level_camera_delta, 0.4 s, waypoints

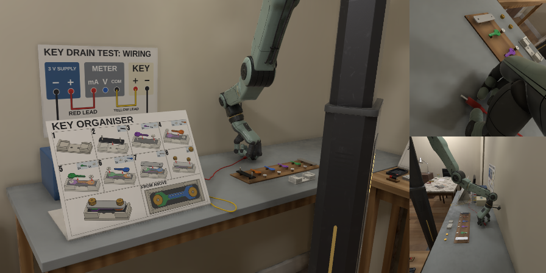R 187 462 1552, -15 98 10, 81 18 -55, 9, tips 22 37 129, 24 76 130, 8 52 89, -13 49 80. Base. Camera 1265, 1 23 97, 100 -3 0

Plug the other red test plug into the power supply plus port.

R499503500500500500494t500504500i500496501m500500499r500500500
